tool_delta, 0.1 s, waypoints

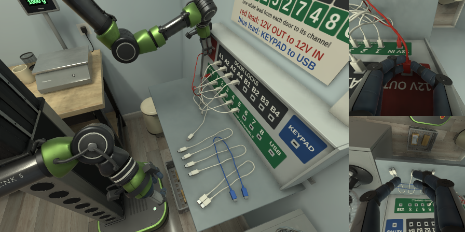R -67 490 157, 32 93 19, -49 0 87, 23, tips 0 -21 145, 12 19 146, -12 20 147. L 140 445 801, 22 98 0, -21 4 98, 8, tips 0 14 143, 12 -9 146, -12 -12 146. Base. Camera 657, -4 76 64, 100 5 0

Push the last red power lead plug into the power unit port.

R501500500499500499499t500501500i500500500m500500499 L486502502500500499492t500476488i500521490m500521490 B500500500
